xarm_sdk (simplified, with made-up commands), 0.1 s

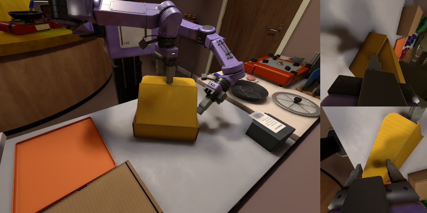R 514 -30 199, 0 0 -100, 100 0 0, 71. L 666 59 91, 6 -73 -68, -3 -68 73, 0. Base. Camera 981 -323 467, -68 40 -62, 49 87 4
right.set_servo_cartesian([513.9, -29.9, 199.0, 179.8, 0.0, 89.8])
right.set_gripper_position(641)
left.set_servo_cartesian([665.9, 58.8, 91.0, 133.1, -3.7, 1.3])
left.set_gripper_position(0)
base.move(0.0, 0.0, 0.0)

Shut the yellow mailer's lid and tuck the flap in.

right.set_servo_cartesian([515.3, -30.5, 198.0, 179.9, -0.2, 89.7])
left.set_servo_cartesian([655.3, 14.2, 74.0, 130.4, 0.1, -0.4])
